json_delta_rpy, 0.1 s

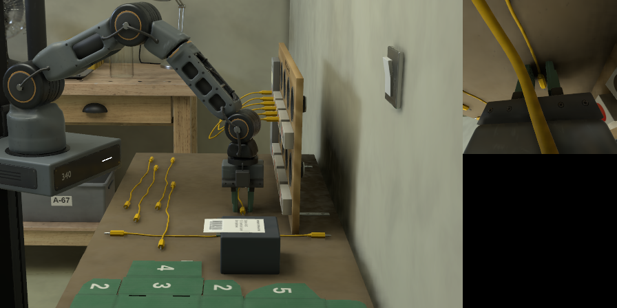R 588 71 12, 1 0 -100, 92 40 1, 23. Base. Camera 1282 -1488 568, -41 88 -25, 91 42 1

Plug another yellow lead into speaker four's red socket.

{"arm": {"grip": 0.00}}
